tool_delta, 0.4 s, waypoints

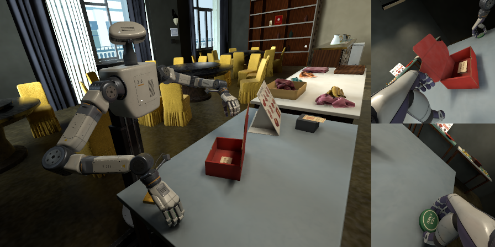R -97 581 502, 0 100 0, 77 0 -64, 51, tips 15 14 124, 21 81 125, 4 79 125, -13 74 122, -27 76 109. L 233 425 1064, 10 94 -34, -24 35 91, 62, tips 15 -8 125, 21 -85 125, 4 -85 125, -13 -86 122, -28 -88 109. Base. Camera 597, -3 40 92, 100 8 0

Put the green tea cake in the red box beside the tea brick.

R500500472500500500485t501513498i499490499m500496499r500500500l500500500 L500500500500500500499t500500500i500501500l500500500 B500500500
